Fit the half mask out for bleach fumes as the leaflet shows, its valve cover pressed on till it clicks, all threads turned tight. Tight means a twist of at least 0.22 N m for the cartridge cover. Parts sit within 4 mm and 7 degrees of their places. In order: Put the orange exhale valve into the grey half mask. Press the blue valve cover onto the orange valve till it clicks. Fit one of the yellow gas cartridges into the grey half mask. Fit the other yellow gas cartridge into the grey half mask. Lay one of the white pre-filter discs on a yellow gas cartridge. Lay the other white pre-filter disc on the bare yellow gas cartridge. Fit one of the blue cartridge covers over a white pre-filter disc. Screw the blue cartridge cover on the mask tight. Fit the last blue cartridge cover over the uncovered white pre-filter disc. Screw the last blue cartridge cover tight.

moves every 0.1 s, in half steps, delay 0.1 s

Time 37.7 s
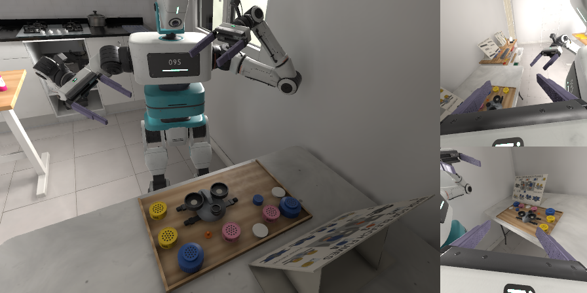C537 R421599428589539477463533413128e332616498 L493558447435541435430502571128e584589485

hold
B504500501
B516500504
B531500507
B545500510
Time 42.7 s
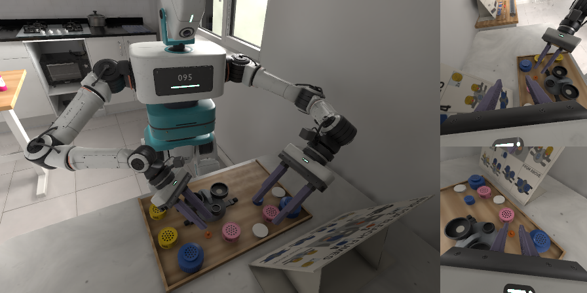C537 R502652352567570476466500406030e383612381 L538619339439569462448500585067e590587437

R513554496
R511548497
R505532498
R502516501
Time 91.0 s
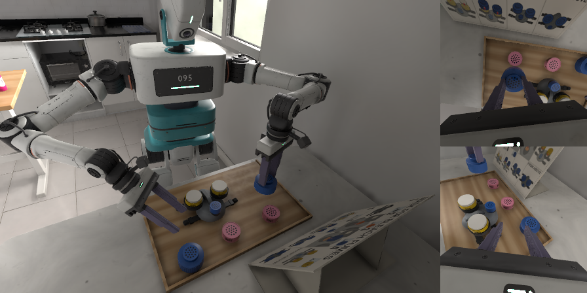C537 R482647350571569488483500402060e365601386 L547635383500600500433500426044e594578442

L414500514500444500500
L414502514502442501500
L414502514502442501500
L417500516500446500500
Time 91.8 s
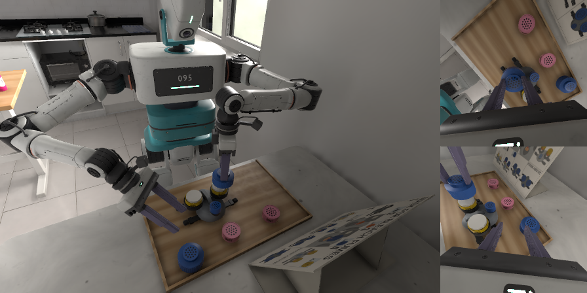C537 R482647350571569488483500402060e365601386 L513636389500600500504500400044e579578424

L495518502
L499514502
L500508500
hold
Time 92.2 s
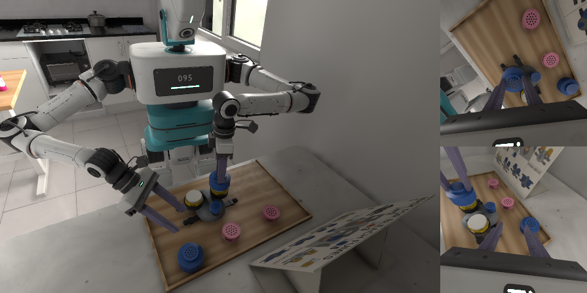C537 R482647350571569488483500402060e365601386 L511639389500600500507500400044e578580423

hold
hold
L503516504493500501500
L503530508486498502500
L502532510485498503500
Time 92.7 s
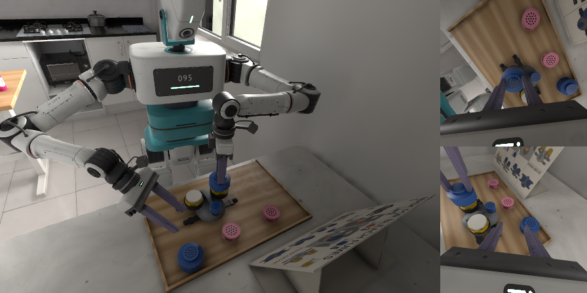C537 R482647350571569488483500402060e365601386 L511641389500600498507498400044e579580424

L502526505487500503500
L499516497493502501500
L498504490500500500500
L497502487510500498500
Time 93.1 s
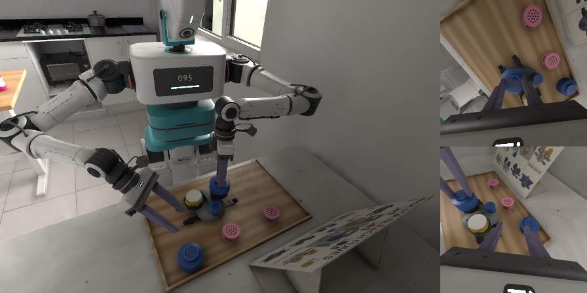C537 R482647350571569488483500402060e365601386 L512646390498599488508489401044e582584428

L498504490517500498500
L499508493514500498500
L499510497507500499500
L498510499
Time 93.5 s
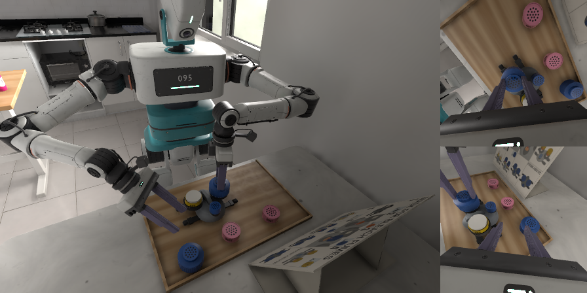C537 R482647350571569488483500402060e365601386 L511647388499600499508499400044e578584424

hold
hold
L500510500501524498500
L500508500501552498500
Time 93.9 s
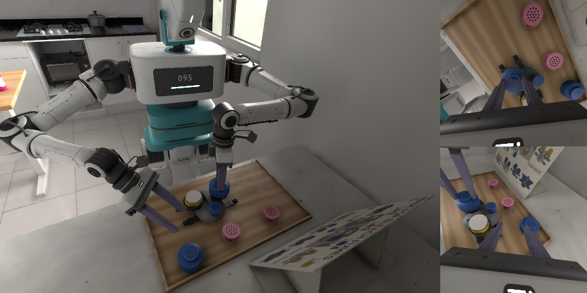C537 R482647350571569488483500402060e365601386 L512647388499600500506500400044e578584424

L500508500500582500500
L500508500500606500500e500492500
L500508500500616500500
L500510500500616500500
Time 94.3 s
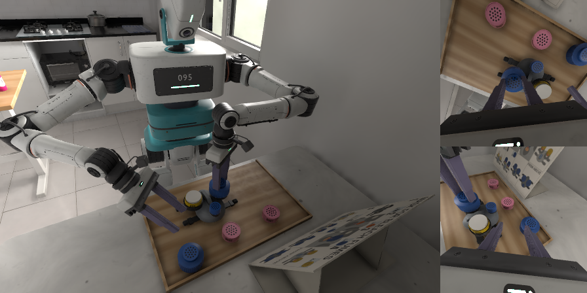C537 R482647350571569488483500402060e365600387 L511647388500600500443500418044e578583424

L500510500500616500500
L500510500500618500500
L500510500500618500500
L500510500500616500500
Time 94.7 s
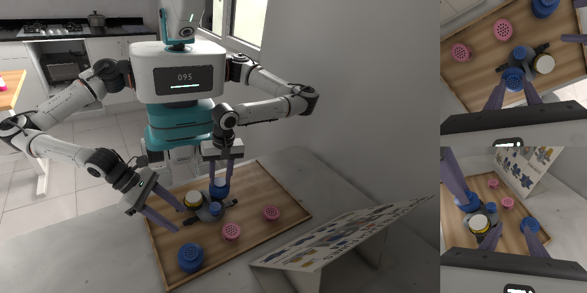C537 R482647350571569488483500402060e365600387 L511647388500600500400500491044e578582423

L500510500500616500500
L500510500500618500500
L500510500500618500500
L502510501500618500500
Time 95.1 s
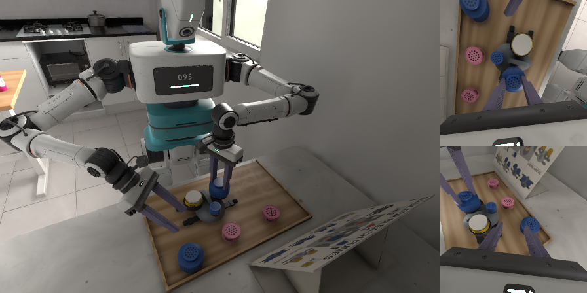C537 R482647350571569488483500402060e365600387 L511647388500600500430500571044e577581423

L502510501500618500500
L502510501500616500500
L501510498500616500500e502494501
L501510498500618500500
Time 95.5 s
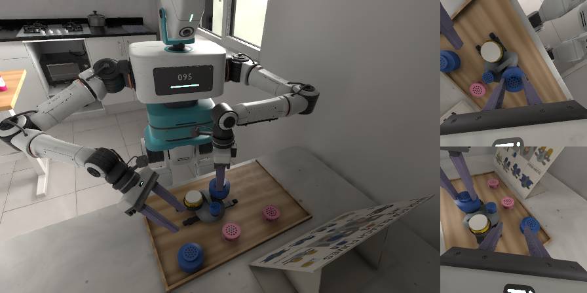C537 R482647350571569488483500402060e365600387 L511647388500600500510500600044e578580423

L501510498500618500500
L502510501500616500500
L502510501500616500500
L502510501500618500500
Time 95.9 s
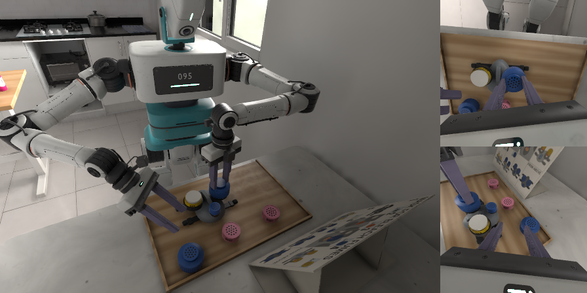C537 R482647350571569488483500402060e365600387 L511648388500600500583500556044e578579423

L500510500500618500500
L500510500500618500500
L500510500500618500500
L500508500500612500500
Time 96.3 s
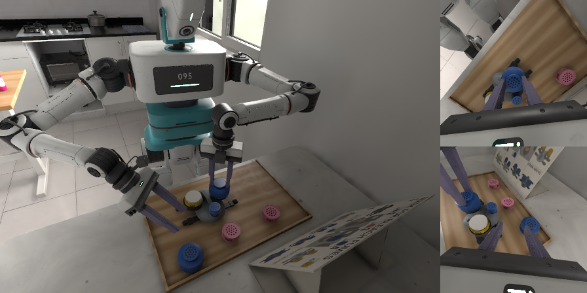C537 R482647350571569488483500402060e365600387 L511648388500600500596500472044e578579423

L499504502500592500500
L499502502500568500500
L499500502500538500500
hold
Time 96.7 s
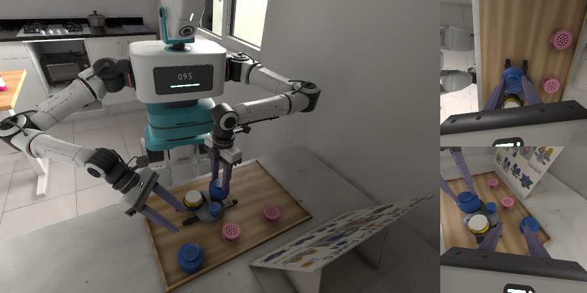C537 R482647350571569488483500402060e365600387 L511648388500600500562500422044e578578423

hold
hold
L500500500500500500511
hold
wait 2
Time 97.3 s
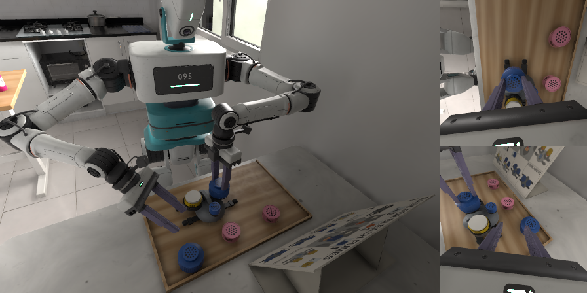C537 R482647350571569488483500402060e365600387 L511648388500600500561500421052e578578423

hold
hold
L500498500500486500500
L500496500500464500500
L499496497500434500500
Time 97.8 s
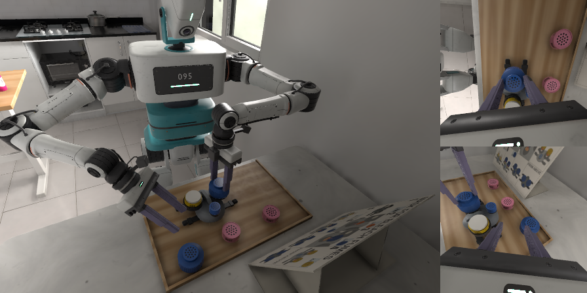C537 R482647350571569488483500402060e365600387 L511647388500600500567500426055e578578423

Re498500499 L499498497500406500500e498496499
L500500500500390500500
L500500500500384500500
L499500502500382500500
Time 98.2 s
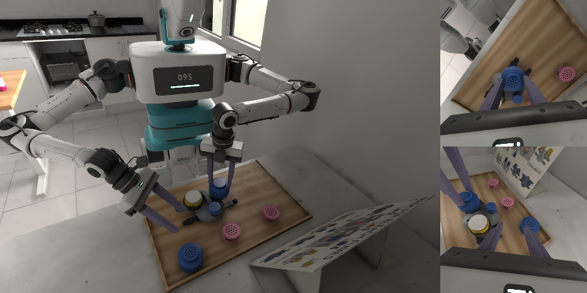C537 R482647350571569488483500402060e365600386 L511647388500600500599500489055e578578423

L500502500500382500500
L500500500500384500500
L500500500500384500500e504498502
L500500500500384500500
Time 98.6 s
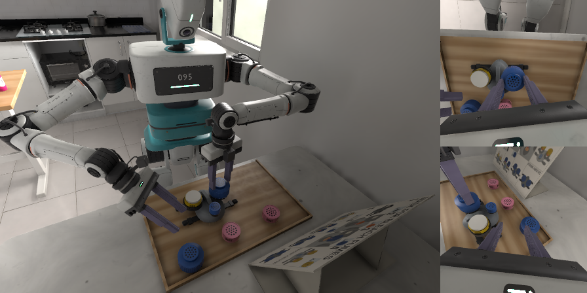C537 R482647350571569488483500402060e365600386 L511647388500600500572500570055e578579423

L500500500500384500500
L500500500500382500500
L500500500500382500500
L500500500500384500500
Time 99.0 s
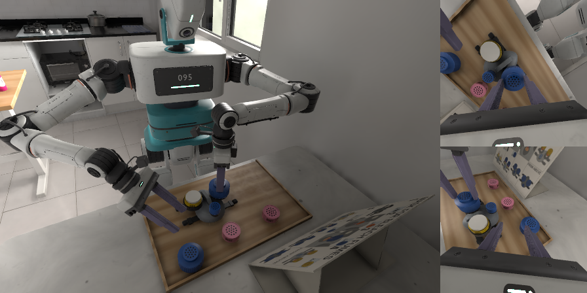C537 R482647350571569488483500402060e365600386 L511647388500600500491500600055e578579423

L500500500498384499500
L500500500498384499500e502496501
L500500500500384500500
L500500500500382500500
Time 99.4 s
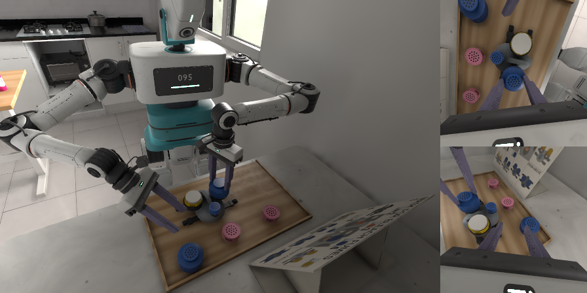C537 R482647350571569488483500402060e365600386 L511647388500600500417500556055e578579423

L500502500500382500500
L500500500500384500500
L500500500500384500500
L500500500500382500500
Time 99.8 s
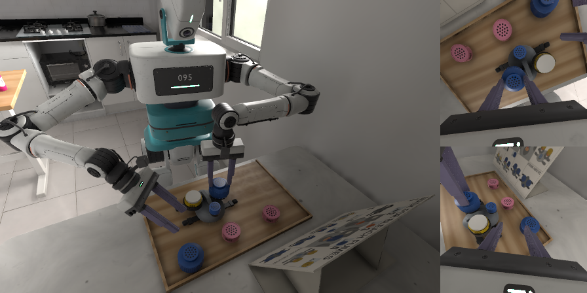C537 R482647350571569488483500402060e365600386 L511647388500600500404500471055e578580423

L500500500500382500500
L500500500500384500500e500496500
L500500500501384498500
L500500500501396498500
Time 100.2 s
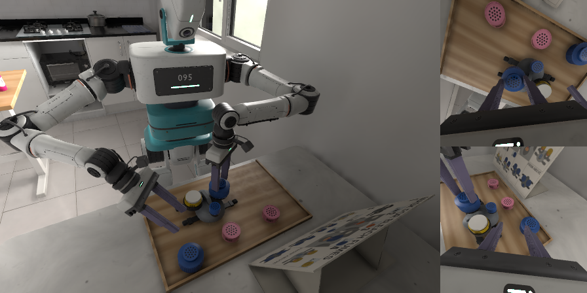C537 R482647350571569488483500402060e365600386 L511647388500600500462500408055e578581423

L499504502500420500500
L500504500500450500500
L500502500500478500500
hold
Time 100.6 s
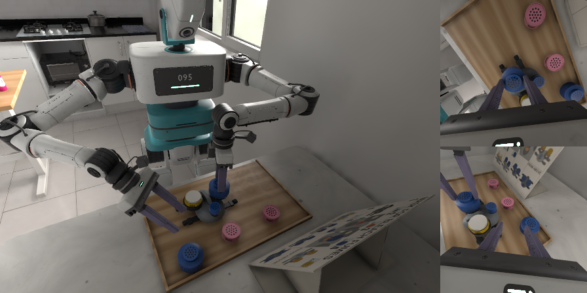C537 R482647350571569488483500402060e365600386 L511648388500600500513500401055e578581423

hold
hold
L500500500500500500460
L500500500500500500460
L500500500500500500460
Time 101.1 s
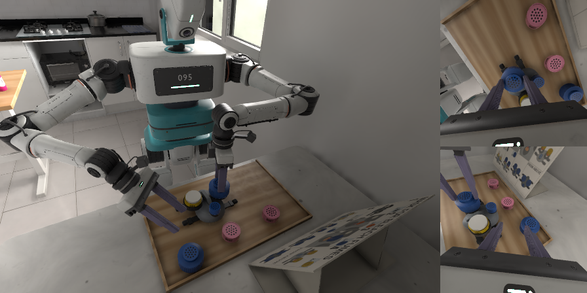C537 R482647350571569488483500402060e365600386 L511648388500600500514500401052e578581423

L500500500500500500460
L500500500500502500490
L500500500500502500490
L500502500500514500490
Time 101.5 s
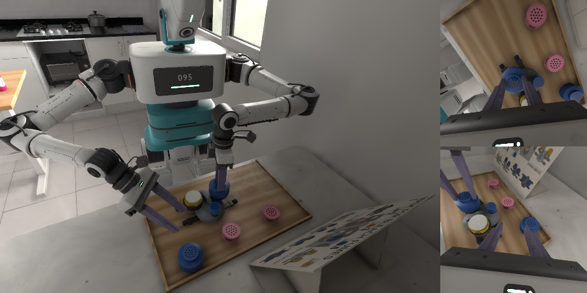C537 R482647350571569488483500402060e365600386 L511648388500600500513500401044e578581423

L500506500500536500500
L500508500500566500500
L500508500500594500500
L500508500500612500500
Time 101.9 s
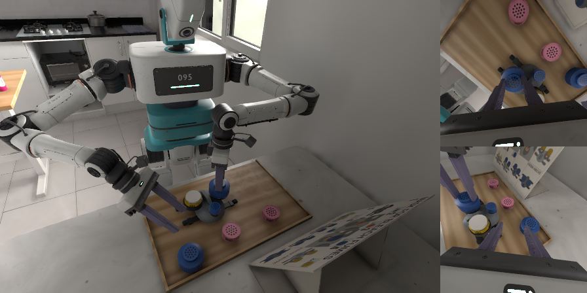C537 R482647350571569488483500402060e365600386 L511648388500600500477500403044e578581423

L500508500500618500500
L500508500500618500500
L502508501500618500500
L502508501500618500500e502494501
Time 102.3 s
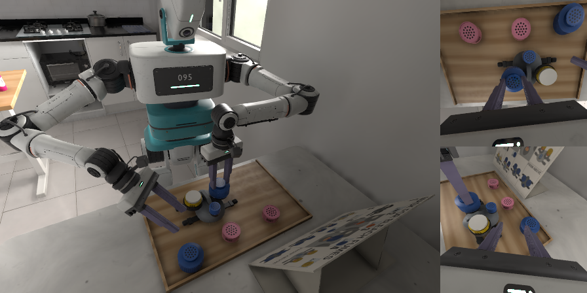C537 R482647350571569488483500402060e365600386 L511648388500600500410500456044e577581423

L502508501500618500500e502492501
L502508501500618500500
L502508501500618500500
L502508501500618500500
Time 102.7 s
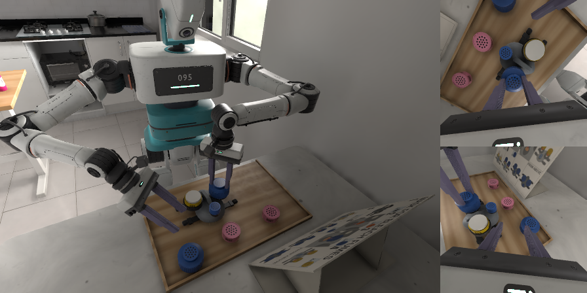C537 R482647350571569488483500402060e365600386 L511648388500600500409500541044e578579423

L502510501502618501500
L502510501500618500500
L502510501500618500500
L502510501501618498500
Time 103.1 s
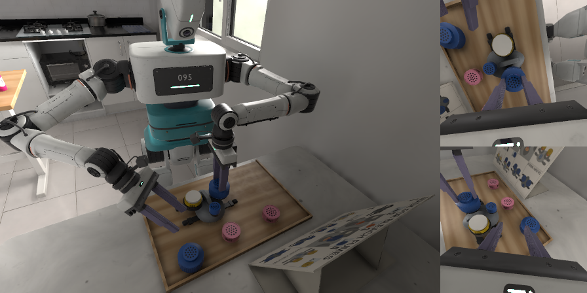C537 R482647350571569488483500402060e365600386 L511648388500600499475500597044e578579423

L503510499501618498500
L503510499501618498500
L503510499500618500500e498494499
L503510499500618500500
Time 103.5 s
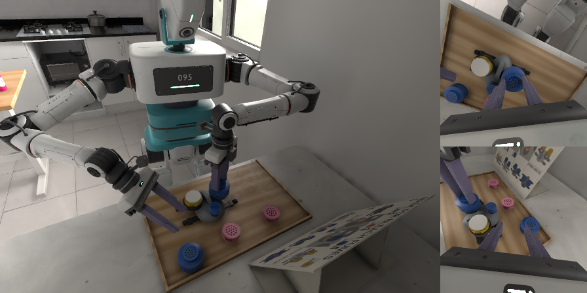C537 R482647350571569488483500402060e365600386 L511648388500600500559500581044e578579423

L503510499500618500500
L503510499500618500500
L503510499500618500500
L503510499500618500500
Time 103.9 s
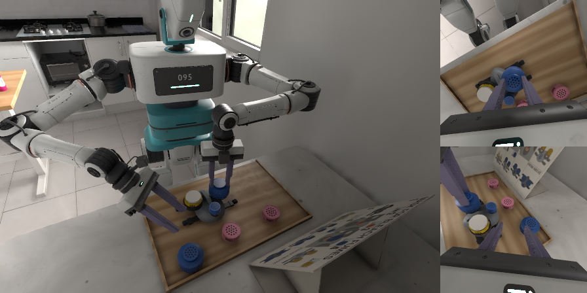C537 R482647350571569488483500402060e365600386 L511648388500600500600500505044e578578423

L501510498500618500500
L501506498500606500500
L501502498500582500500
L501500498500552500500
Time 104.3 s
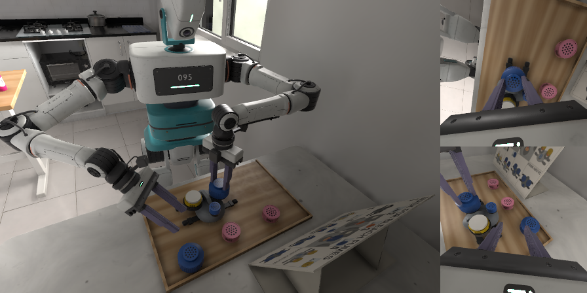C537 R482647350571569488483500402060e365600386 L511648388500600500572500431044e578578423

L500500500500522500500
L500500500
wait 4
L499500502
hold
hold
hold
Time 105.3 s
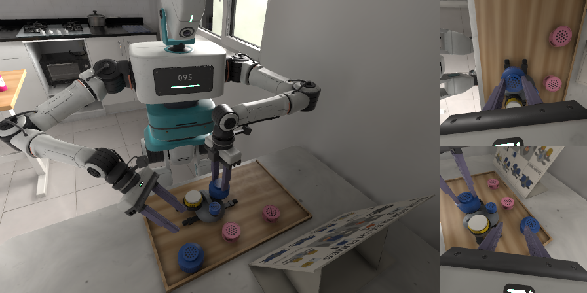C537 R482647350571569488483500402060e365600386 L511648388500600500560500420044e578577423

L500500500500502500511
hold
hold
hold
hold
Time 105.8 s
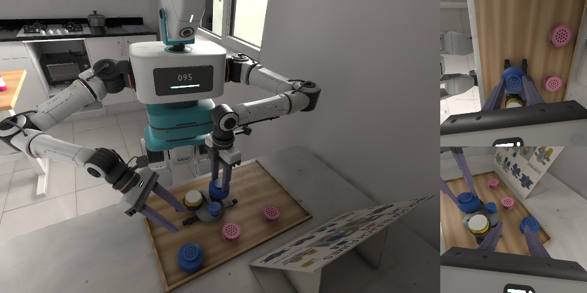C537 R482647350571569488483500402060e365600386 L511648388500600500560500420056e578577423

hold
L500498500500486500500
L500496500500464500500
L500496500500436500500e499490497
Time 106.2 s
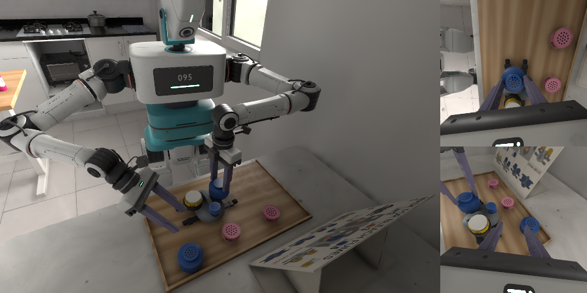C537 R482647350571569488483500402060e365600386 L511648388500600500566500425055e578577423

L500498500500410500500
L500500500500394500500
L500500500500388500500
L500500500500386500500
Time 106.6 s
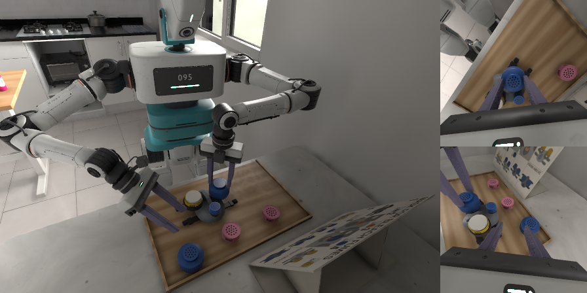C537 R482647350571569488483500402060e365600386 L511648388500600500599500485055e578576423

L500500500500388500500
L500502500500400500500
L500504500500422500500
L500504500500452500500
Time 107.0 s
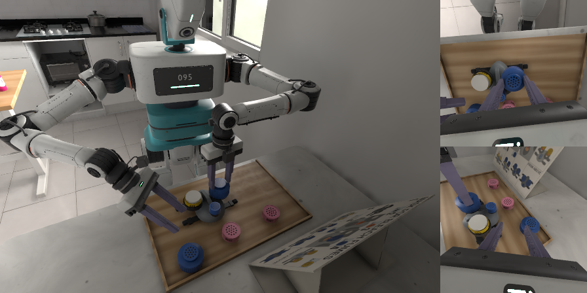C537 R482647350571569488483500402060e365600386 L511648388500600500581500559055e578577423

L500502500500480500500
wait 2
L500500500500500500460
L500500500500500500460
L500500500500500500460
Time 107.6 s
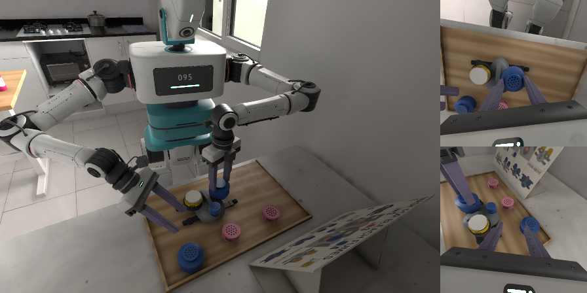C537 R482647350571569488483500402060e365600386 L511648388500600500571500571055e578578423

hold
L500500500500500500460
L500500500500500500490
L500502500500504500490
L500508500500524500490
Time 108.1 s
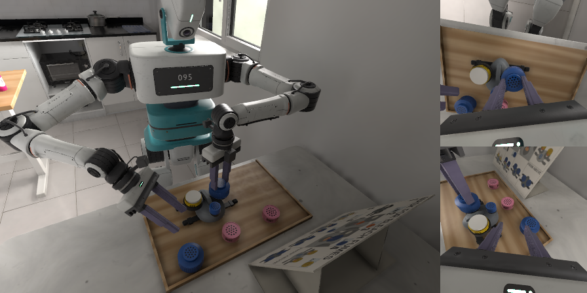C537 R482647350571569488483500402060e365600386 L511648388500600500571500570044e578578423

L500516500500548500500
L500518500500578500500
L500520500500602500500
L500522500500612500500e500502500
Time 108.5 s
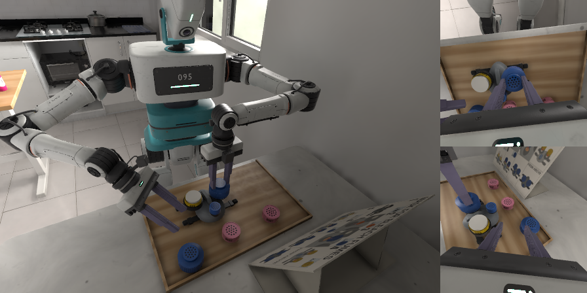C537 R482647350571569488483500402060e365600386 L511648388500600499591500542044e578578423

L500524500500610500500e500500500
L500524500503590499500
L500524500503564499500
L500524500500536500500
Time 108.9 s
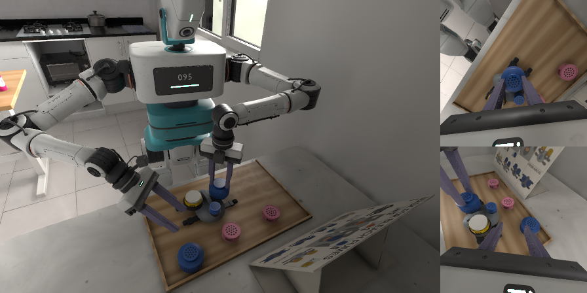C537 R482647350571569488483500402060e365600386 L511648388500600500594500467044e578576423

hold
hold
hold
L500510500
L499502502
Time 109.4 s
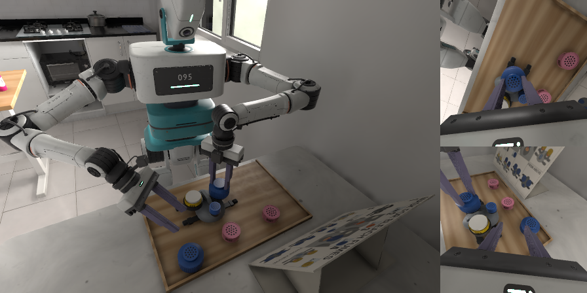C537 R482647350571569488483500402060e365600386 L511649388500600499589500454044e578577423

L499500502
hold
hold
hold
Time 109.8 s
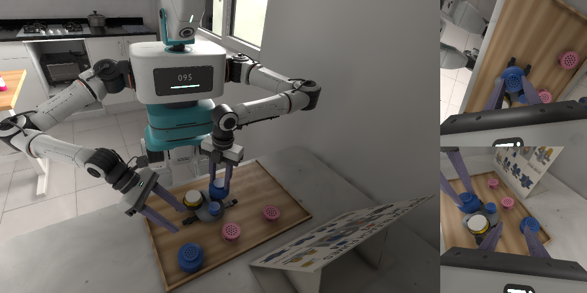C537 R482647350571569488483500402060e365600386 L511649388500600499588500453044e578577423

L500500500500502500516
hold
hold
hold
hold
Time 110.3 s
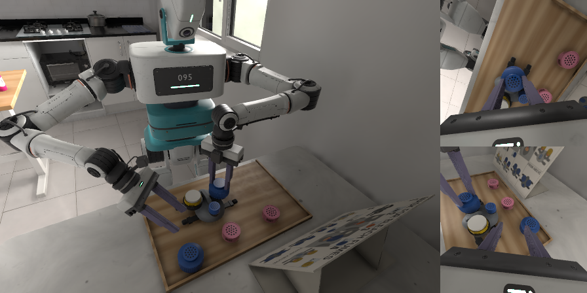C537 R482647350571569488483500402060e365600386 L511649388500600499588500452059e578576423

hold
R500500500499500502500 L500498500
R502502496497496505500 L500490500
R505504494495488509500 L500482500500498500500
R509506487493476517500 L503476499502496501500
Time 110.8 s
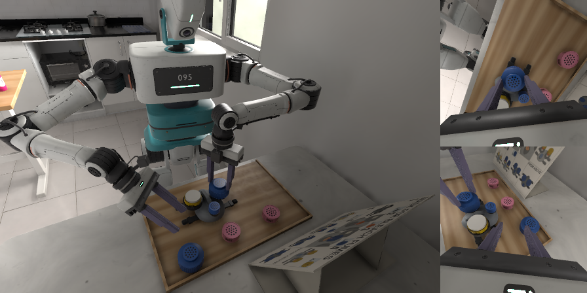C537 R483647349570570488484499401060e366600386 L511648388500600499588500452060e578576423

R514506482489464526500 L504472497501488503500
R516506479488456532500 L505478494500460513500
R515508476486452536500 L511490492500432522500
R514508473485452537500 L515500488500416530500
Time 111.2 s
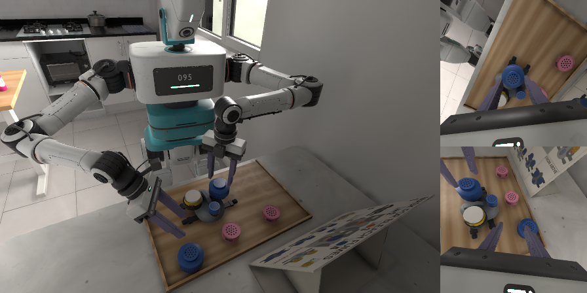C537 R485648346558581499510491401060e377598377 L512642388496600499594504466060e580574425

R513506471483452536500 L516504486501408532500
R511506470483452536500 L516504486506406532500
R512506468483450536500 L516504486511408535500e542518562
R512506468485450537500 L517504484516410538500
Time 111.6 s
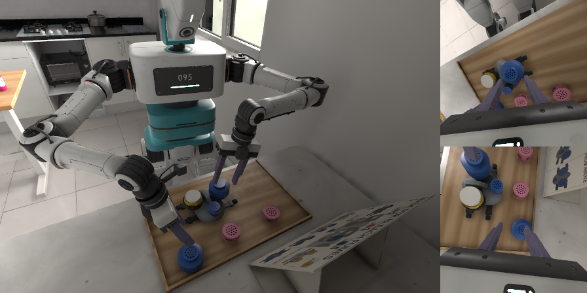C537 R488650340532594506548489413060e399593368 L515642385475597491591526532060e591580438

R512506468486454536500 L517502484520412540500
R508508471487462529500 L517502484525414542500
R507514477489470521500 L516502486529416544500
R503518486494482512500 L516502486534418547500
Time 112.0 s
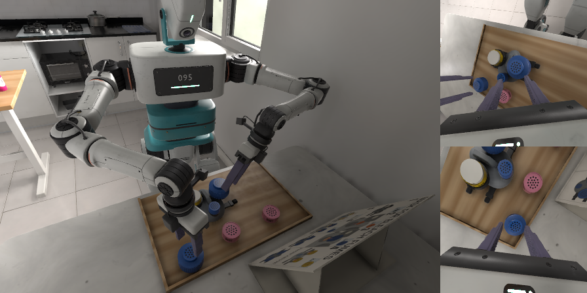C537 R491651333505600503577498436060e420586366 L519643382456588482540537584060e598584451

R502518496 L516502486535422550500
R500512500 L516502486536428548500e514508548
L516504486533438542500
R500500500498500499500 L512514490522460527500
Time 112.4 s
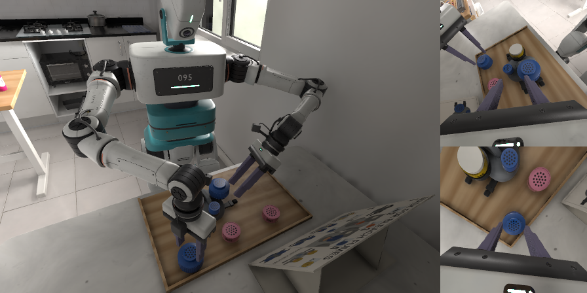C537 R491655331500600501582501442060e425586367 L523643378440575472474514596060e601588462

L505524498509482514500
L502518501503494504500
R500500500 L500506500
hold
